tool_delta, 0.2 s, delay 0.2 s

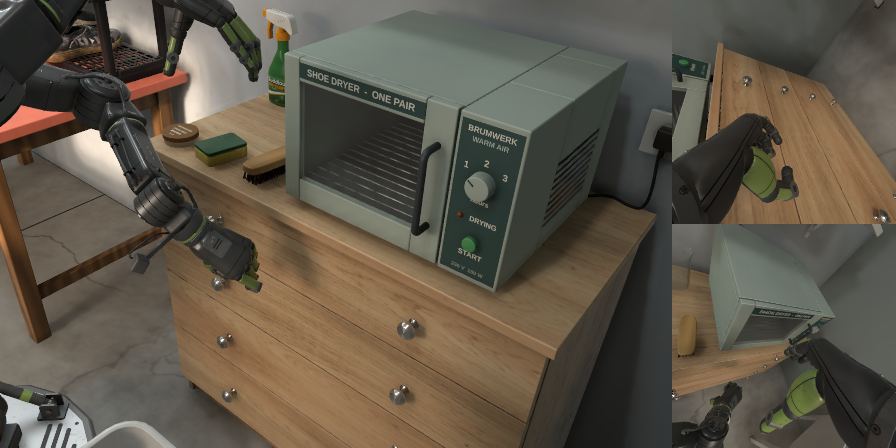R -167 317 871, 0 100 0, 99 0 10, 96, tips 15 -12 123, 21 106 124, 4 106 125, -13 107 122, -28 104 102. L -152 736 901, 17 88 44, -88 -7 48, 22, tips 16 -21 106, 17 -73 108, 6 -44 74, -9 -41 66, -22 -39 60. Camera 773, 2 55 83, 100 -4 0

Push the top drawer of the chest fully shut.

done
